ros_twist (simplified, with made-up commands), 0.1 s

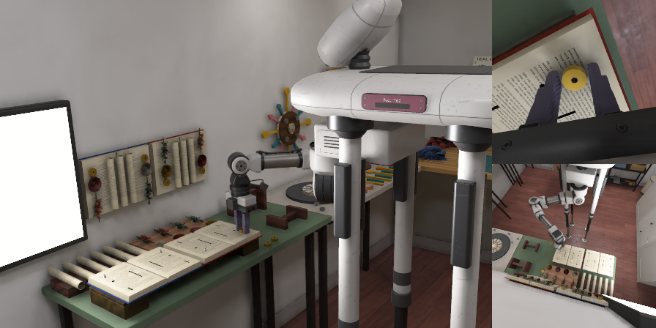R 632 -60 86, 0 0 -100, -97 23 0, 31. Base. Camera -456 1153 723, 64 -73 -25, -76 -65 -5

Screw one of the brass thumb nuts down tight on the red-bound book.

twist: {linear: {x: 0.000, y: 0.000, z: 0.000}, angular: {x: 0.00, y: 0.00, z: 2.05}}
gripper: {position: 0.031}
cmd_vel: {linear: {x: 0.000, y: 0.000}, angular: {z: 0.00}}
